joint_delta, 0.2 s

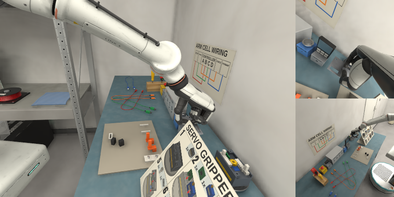R joints -25 29 89 -24 32 16, 716 297 178, -1 -1 -100, 98 22 -1, 3, tips 24 49 155, 26 81 156, 9 64 89, -14 61 80, -31 59 72. Torso joints 573. Base. Camera 581 -190 518, -7 90 -44, 100 9 4

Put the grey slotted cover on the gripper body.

R535554426534512438497t500506497i500495498m500500500r500500500l501500501 B500500500
